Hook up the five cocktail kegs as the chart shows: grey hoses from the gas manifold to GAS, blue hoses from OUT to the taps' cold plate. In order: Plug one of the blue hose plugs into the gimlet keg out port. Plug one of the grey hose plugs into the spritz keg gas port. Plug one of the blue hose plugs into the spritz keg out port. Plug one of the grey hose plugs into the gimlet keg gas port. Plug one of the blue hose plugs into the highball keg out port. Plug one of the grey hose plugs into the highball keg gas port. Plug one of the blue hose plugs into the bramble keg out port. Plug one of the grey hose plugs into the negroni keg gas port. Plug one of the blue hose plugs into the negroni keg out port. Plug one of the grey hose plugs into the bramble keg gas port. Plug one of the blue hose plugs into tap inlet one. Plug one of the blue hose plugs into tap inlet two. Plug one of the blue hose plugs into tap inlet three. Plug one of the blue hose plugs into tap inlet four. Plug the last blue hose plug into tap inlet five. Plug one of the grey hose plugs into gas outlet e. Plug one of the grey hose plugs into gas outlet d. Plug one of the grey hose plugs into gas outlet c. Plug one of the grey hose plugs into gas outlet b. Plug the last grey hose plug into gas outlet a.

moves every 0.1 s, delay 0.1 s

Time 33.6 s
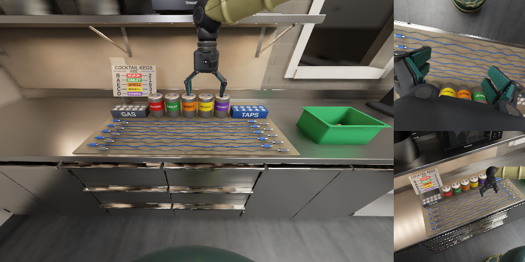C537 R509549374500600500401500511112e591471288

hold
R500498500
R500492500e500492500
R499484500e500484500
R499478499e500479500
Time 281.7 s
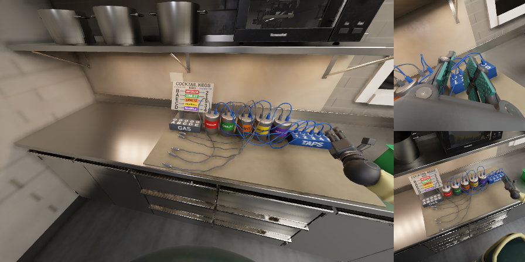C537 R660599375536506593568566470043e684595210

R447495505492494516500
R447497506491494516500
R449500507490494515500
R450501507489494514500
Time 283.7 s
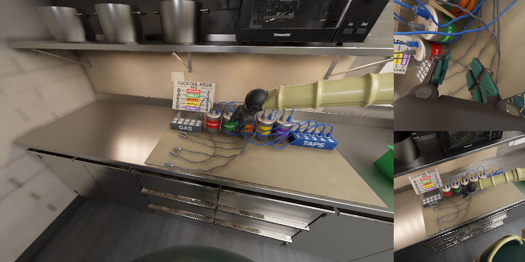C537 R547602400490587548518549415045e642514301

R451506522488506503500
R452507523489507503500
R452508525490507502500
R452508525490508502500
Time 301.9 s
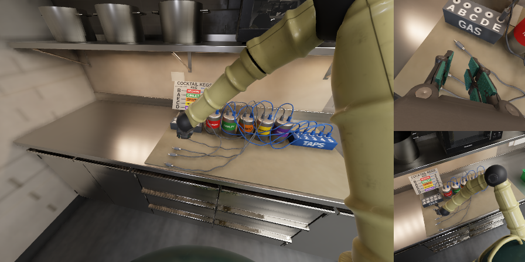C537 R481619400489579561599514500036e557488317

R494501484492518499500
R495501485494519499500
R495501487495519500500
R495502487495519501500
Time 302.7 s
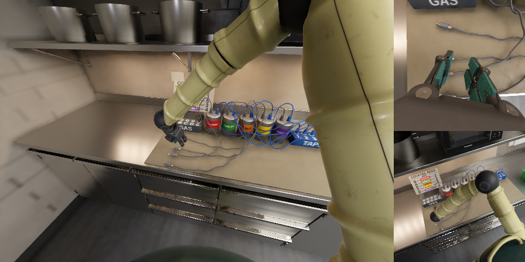C537 R477620387516588545584512447036e542488316

R495502489497519503500
R496503489497518503500
R496504489497518503500
R495503490497519504500
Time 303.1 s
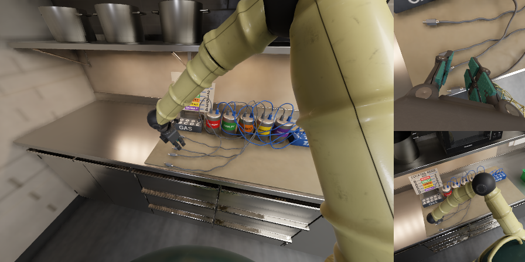C537 R475621382523590536565513425036e539489316

R495503490497518505500
R496504490498518505500
R496504490498518505500
R495505489497518506500
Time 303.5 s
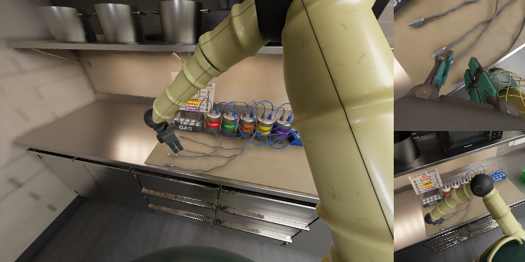C537 R473623378525593526541514410036e537491317

R495505490497518506500e500502502
R495505490497517507500e501502502
R494505490497517507500
R495506490497517507500
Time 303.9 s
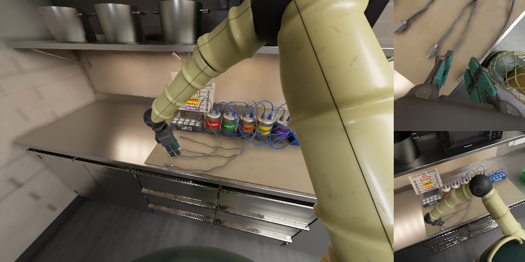C537 R471625374521596516515513402036e538491318

R495508490497517508500
R495509490497517509500
R495510490496516508500
R496510491496515508500
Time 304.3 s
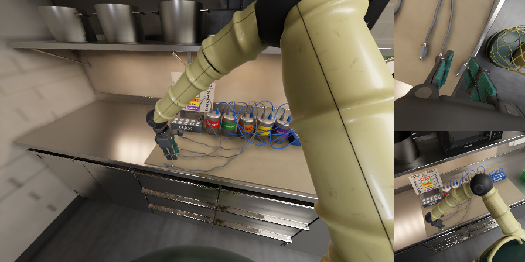C537 R469629369513599507488508401036e540493321

R496511493497513507500
R497511495498511506500e501502502
R497511496498508505500e494500499
R498510497499505504500e493499498
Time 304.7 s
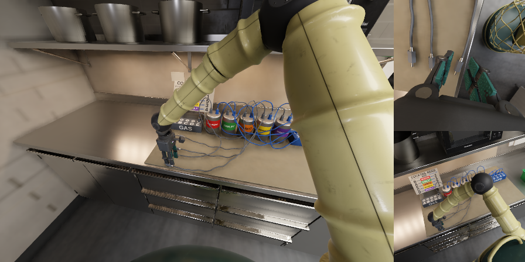C537 R467634367504600501469502405036e541494322

R499508499499503502500e495500499
Re498500500
R501500501
hold
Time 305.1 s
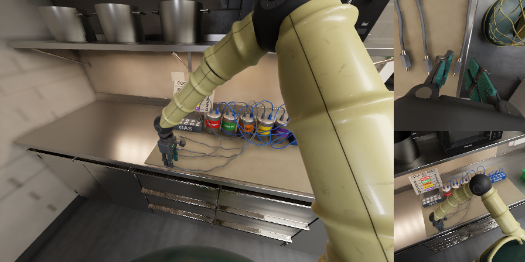C537 R467636366501600500466500406036e539494322

R500500499
hold
hold
R499501499
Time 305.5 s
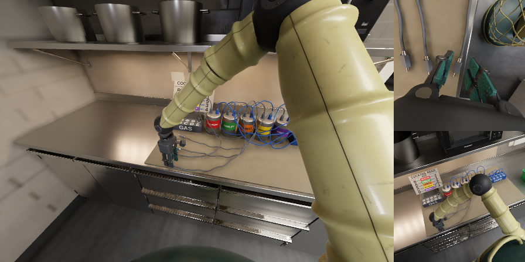C537 R467636366501600500466500406036e540494322

hold
hold
hold
R500506500500500500493
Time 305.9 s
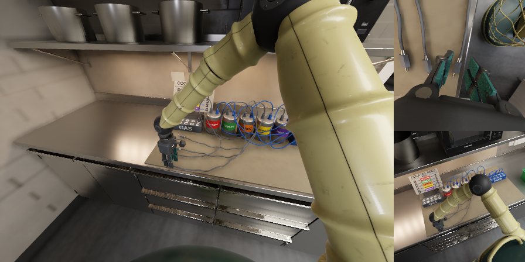C537 R467637366501600500466500406036e539494322

R500513500
R499516500
R499515500500499500500
R500511500
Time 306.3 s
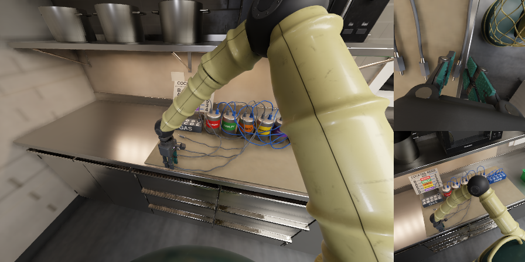C537 R467643366501600500466500406029e537498324

R500507500
hold
R500501500
R500501500500500500471
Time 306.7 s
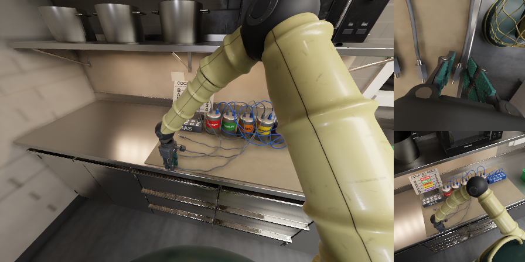C537 R467645366501600500467500406029e536499325

hold
hold
R500500499
hold
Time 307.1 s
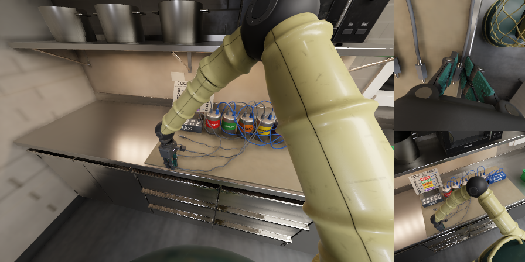C537 R467645366501600500467500406018e536499325

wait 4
R500500500
hold
hold
R501491501502496500500
R501482502503492499500e501487489
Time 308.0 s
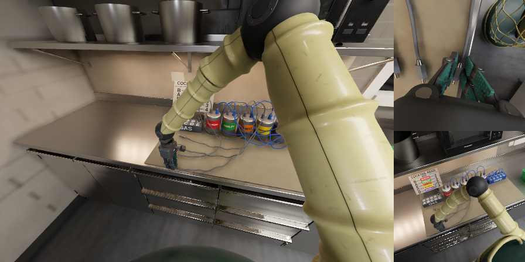C537 R467643366501600501469501405018e537498324

R501477503504488498500
R501477505505484497500
R502479508506483497500
R503482509506483497500
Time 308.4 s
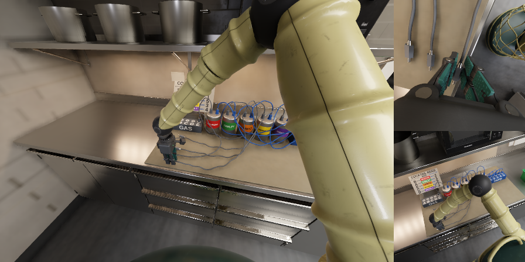C537 R467634369504600508490509401018e538492319

R503484508506482497500
R502486508505482497500
R502488509505483497500
R503489510506483497500
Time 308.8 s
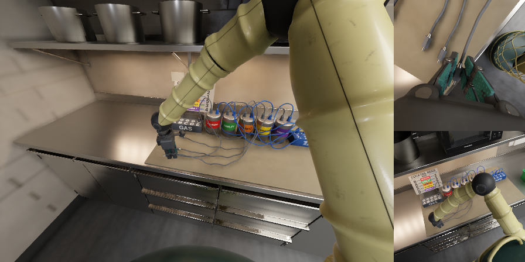C537 R468628372505598517517516403018e541489316

R503490510506482497500
R503491510506482497500
R503492511506482497500
R504492511506483497500
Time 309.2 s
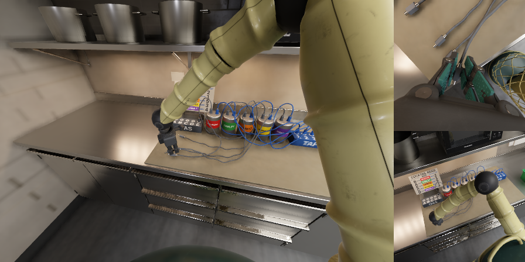C537 R470624377503596527543523413018e543487315

R504492511506483497500
R503493511507483497500
R503494512507482497500
R503495512507482496500
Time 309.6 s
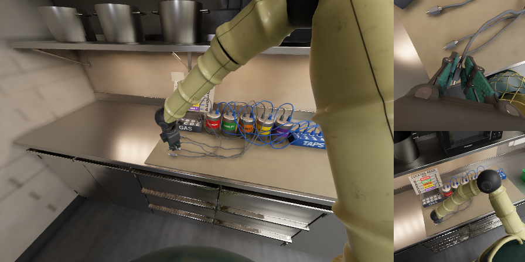C537 R471621382499593536565528429018e546485313

R503494512507483497500
R504494512507483497500
R504494513507483497500
R504495514507483497500
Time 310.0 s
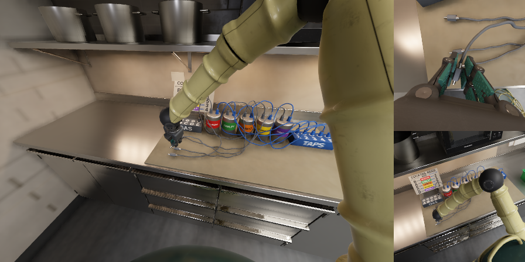C537 R473618388493589545582530451018e548484313

R504496514508484497500
R504496514509484496500e493494492
R504495515510484496500e490493491
R505495516510485497500e492495493
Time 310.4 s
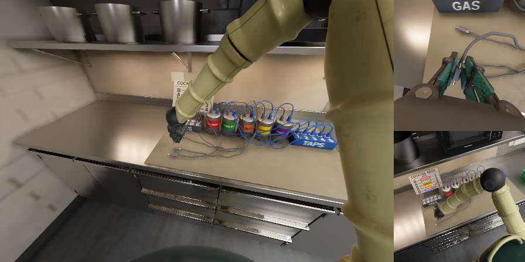C537 R475616394486584553592530477018e547482310

R506495518511485497500e499498497
R506495519512486497500
R506495521514488497500
R507494523515489497500
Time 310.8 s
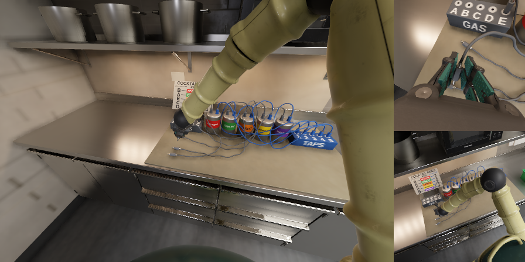C537 R477614402478574563596527501018e553484313

R507495524517491497500
R507495525518494498500
R507495525519497498500
R508496526519500497500e517526521
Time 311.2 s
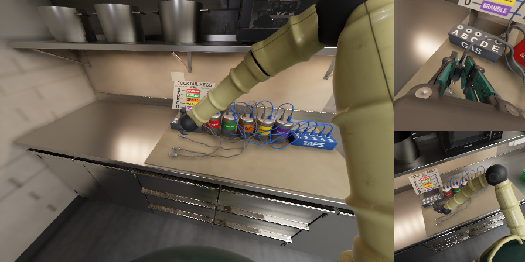C537 R480612413474558577596521517018e568495323

R508496526519504497500e503522519
R508497526519506497500e494520517
R508498526518508497500
R508499526517510497500
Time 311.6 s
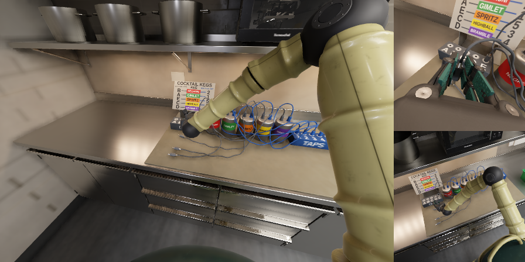C537 R484611424482536592598512514018e567504331

R509499526516512496500
R509500528515513496500e468519514
R508502530514513495500e465521514
R508503532513514495500e465525515
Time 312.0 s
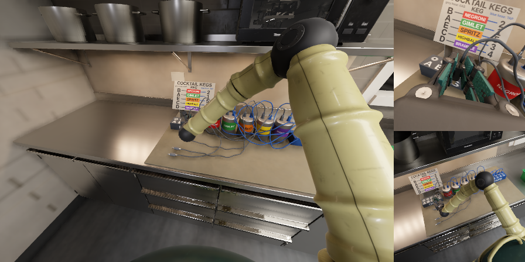C537 R487611437500516599600505499018e555512337

R509506534511514495500e469530516
R509509535509512496500e484538519
R508512532507509497500e499541520
R508513527504506498500
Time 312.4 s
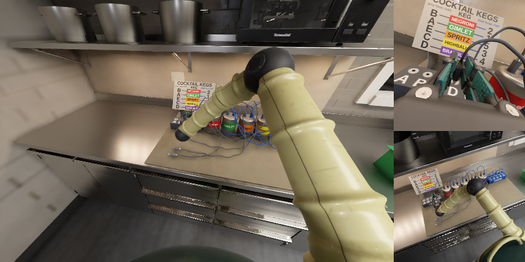C537 R490614451517502599599501483018e548527344

R506511520502503499500
R503508512
R501505505
hold
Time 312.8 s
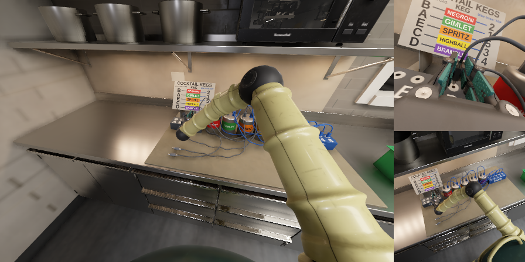C537 R492618457519499598598500481018e547534347

R501500500
hold
hold
hold
R502502501
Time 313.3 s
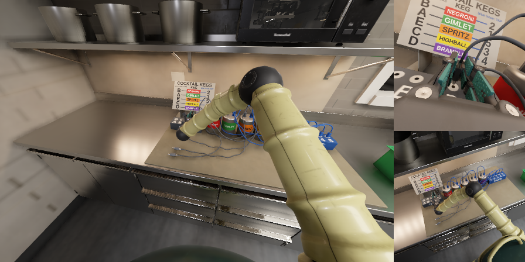C537 R492618457519500598598500481018e547534347

R503504502
R502505502
R500504500
R499504499
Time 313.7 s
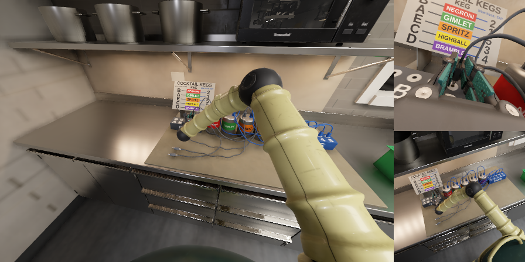C537 R493620458519500598598500481018e547535347

R499503499
R500503500
R500504500
R500506500
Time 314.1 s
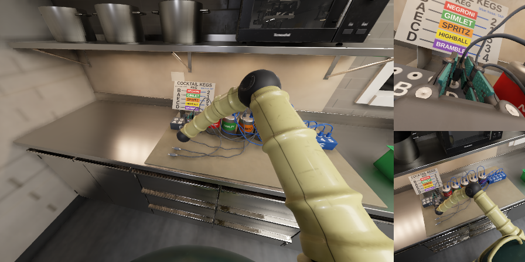C537 R493622458519500598598500481018e547536348

R500507500
R500510499
R500512499
R500513499
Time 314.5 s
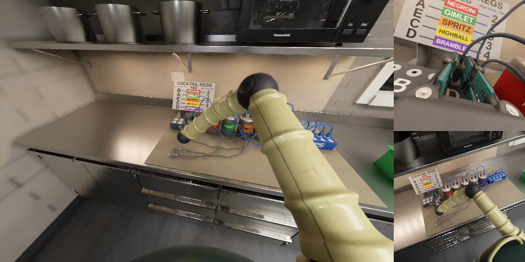C537 R493624458519499598598501481018e547539349

R500514499
hold
hold
hold
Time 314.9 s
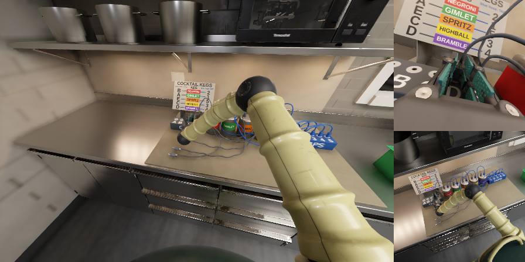C537 R493626459519497598598500481018e547541350

hold
R501505500
R501501500
R501499500
R501498500e498495498
hold
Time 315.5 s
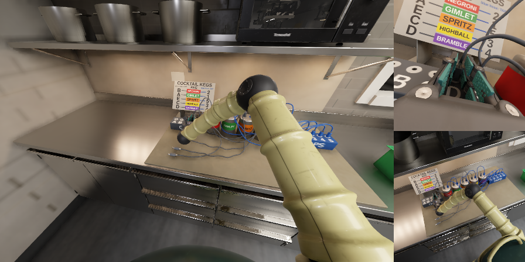C537 R493625458519499598598500481018e547539349

hold
hold
R501498499500500500511
hold
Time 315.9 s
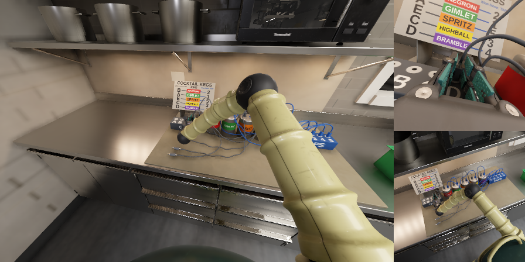C537 R493625458519500598598501481018e547539349

hold
R499499500
R497500494
R495499482
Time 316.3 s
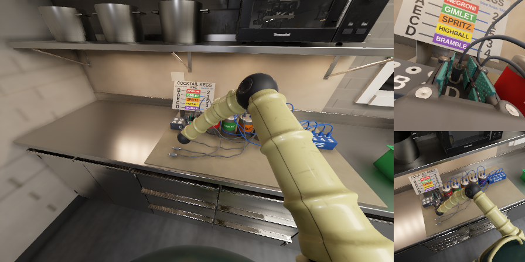C537 R493625457519500598598501481029e547538348

R493497468498498502500
R490496458495496504500e510477492
R490495458492494507500e517473490
R490494464490492509500e526474490
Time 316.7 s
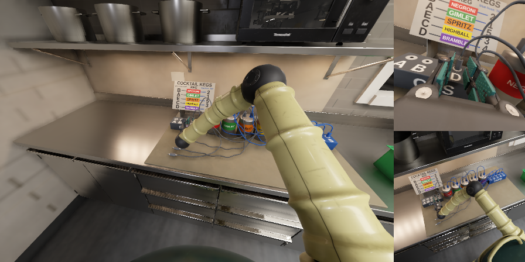C537 R489624441514507599599505486029e551530346

R492494472488491510500e532477490
R494495478486491510500e534480490
R494495481485492510500e534482489
R493495482485493510500e532486490
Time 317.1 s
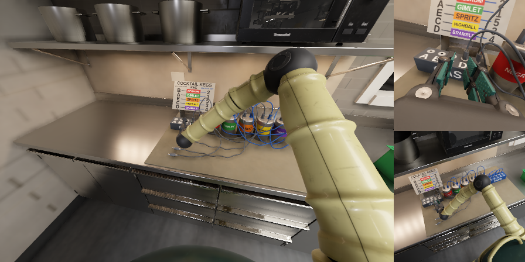C537 R486622431499527596598517496029e564521341

R493495484484494509500e530486489
R494495485483495509500e526486489
R495496485483497509500e521486489
R495496486483499509500e515486489
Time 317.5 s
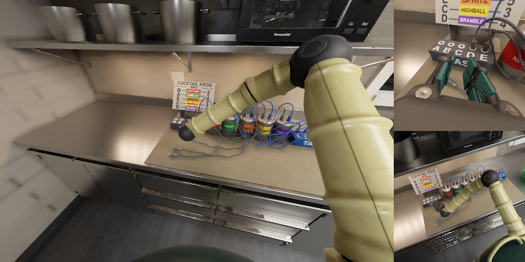C537 R484620424488548587596529497029e575515337

R494497486482501508507e509486490
R495497487482503507500e502485490
R495498488483505507500
R495499488483507506500
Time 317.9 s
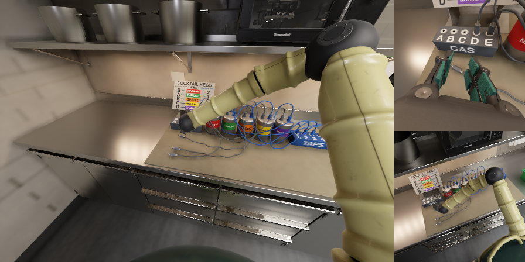C537 R482619419485567573591538484036e577509333

R495499488484509505500
R495500489485511505500
R496501490486512504500
R496501491487513504500
